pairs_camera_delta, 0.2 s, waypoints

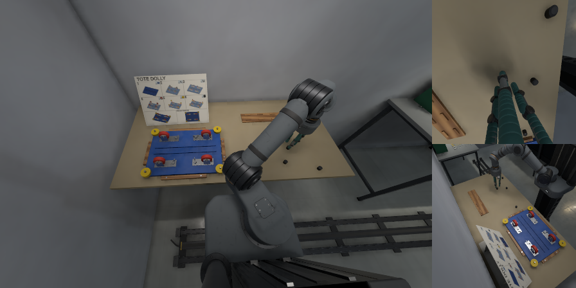R 429 -4 825, 0 57 82, 55 69 -47, 34. Base. Camera 735, 0 -56 -83

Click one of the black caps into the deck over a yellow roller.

position x=+0 y=+0 z=+0 rotation rx=+0.0 ry=+0.3 rz=-0.2
